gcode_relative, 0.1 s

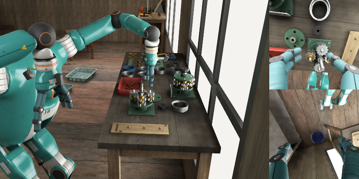R 387 -299 247, 1 1 -100, 0 100 1, 126, tips 0 -75 146, 12 74 147, -12 74 147. L 522 293 149, 0 0 -100, 33 -95 0, 68, tips 0 44 145, 12 -42 147, -12 -42 147. Base. Camera 841 -865 633, -30 86 -41, 94 33 1

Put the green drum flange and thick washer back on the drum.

T2 G91 G1 X-4.1 Y22.7 Z-3.0 A-0.1 B0.0 C8.6 S68.9
